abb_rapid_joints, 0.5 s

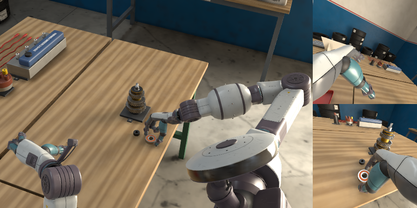R joints 108 114 -89 137 48 -43 88, 500 -520 21, 23 29 -93, 79 -62 1, 38, tips 22 18 153, 22 98 154, 9 54 93. L joints 94 23 -19 122 50 -87 80, 727 11 395, 20 -82 -53, -98 -13 -15, 119, tips 21 13 152, 30 -130 154, 6 -130 154. Torso joints 287. Camera 215 795 1293, 16 -76 -62, -96 -26 7
T_ROB_R: MoveAbsJ [108.0,114.2,-89.3,136.6,48.5,-43.0,88.3], vmax, fine, tool0;
T_ROB_R: g_MoveTo 37.8;
T_ROB_R: Set_thumb [21.7,18.0,153.3];
T_ROB_R: Set_index [21.6,98.2,154.3];
T_ROB_R: Set_middle [8.6,54.1,92.8];
T_ROB_L: MoveAbsJ [94.2,23.0,-19.1,122.1,50.1,-87.4,80.1], vmax, fine, tool0;
T_ROB_L: g_MoveTo 119.0;
T_ROB_L: Set_thumb [21.4,13.5,151.9];
T_ROB_L: Set_index [29.9,-129.6,153.6];
T_ROB_L: Set_middle [5.8,-130.1,154.5];
Set_torso [286.9];

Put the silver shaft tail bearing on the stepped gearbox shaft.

T_ROB_R: MoveAbsJ [107.6,114.2,-89.2,136.1,49.2,-42.0,87.0], vmax, fine, tool0;
T_ROB_R: g_MoveTo 27.5;
T_ROB_R: Set_thumb [21.1,24.6,153.3];
T_ROB_R: Set_index [21.6,95.2,154.4];
T_ROB_R: Set_middle [8.6,54.5,92.9];
T_ROB_L: MoveAbsJ [94.2,23.0,-19.2,122.1,50.1,-87.4,80.1], vmax, fine, tool0;
